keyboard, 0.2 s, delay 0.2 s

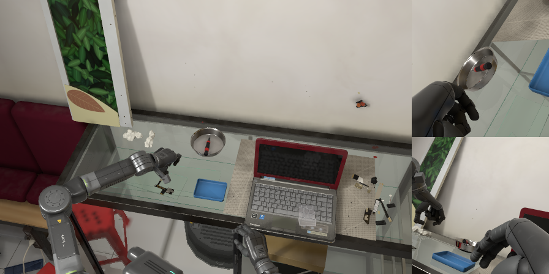R 45 1340 732, -50 57 65, 2 -75 67, 20, tips 15 29 125, 24 64 126, 6 64 125, -10 40 66, -21 39 60. L -197 1341 1031, 1 98 20, -65 15 -75, 18, tips 17 -24 107, 17 -70 108, 6 -44 75, -10 -40 66, -21 -39 60. Camera 1422, -3 75 66, 100 5 0

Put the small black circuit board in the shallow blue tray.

R> x1 L> a14 f11 s10 k5 q4 l3 x2 middle 0 0 1 little -1 0 1
